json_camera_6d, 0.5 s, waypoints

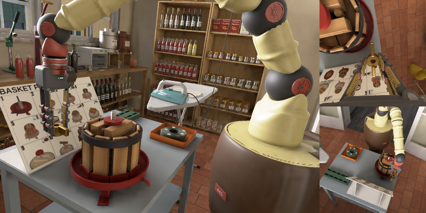R -318 56 647, -12 95 29, -57 17 -80, 36. Base. Camera 460, 11 -95 -29
{"arm": {"position": [-0.318, 0.056, 0.647], "rotation": [0.811, 0.257, -0.525, -0.573, 0.170, -0.802], "gripper": 0.036}, "base": [0.000, 0.000, 0.000]}

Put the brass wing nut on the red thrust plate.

{"arm": {"position": [-0.239, -0.026, 0.633], "rotation": [0.987, 0.068, 0.146, 0.119, 0.299, -0.947], "gripper": 0.000}, "base": [0.000, 0.000, 0.001]}
